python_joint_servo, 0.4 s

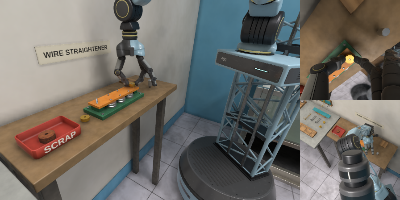R joints -29 41 -47 115 43 45 143, 634 -78 69, -4 1 -100, -99 12 4, 23, tips 0 -25 176, 30 108 170, 0 21 178, -30 94 176. Torso joints 483. Camera 785 585 307, -31 -85 -43, -95 32 4
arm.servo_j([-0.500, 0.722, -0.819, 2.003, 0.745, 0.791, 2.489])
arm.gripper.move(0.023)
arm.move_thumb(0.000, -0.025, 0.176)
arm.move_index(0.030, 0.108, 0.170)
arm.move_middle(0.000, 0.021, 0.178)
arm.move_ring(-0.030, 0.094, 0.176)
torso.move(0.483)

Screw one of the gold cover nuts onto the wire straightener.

arm.servo_j([-0.549, 0.759, -0.897, 2.007, 0.825, 0.834, 2.810])
arm.gripper.move(0.024)
arm.move_thumb(0.000, -0.026, 0.176)
arm.move_index(0.030, 0.109, 0.169)
arm.move_middle(0.000, 0.021, 0.177)
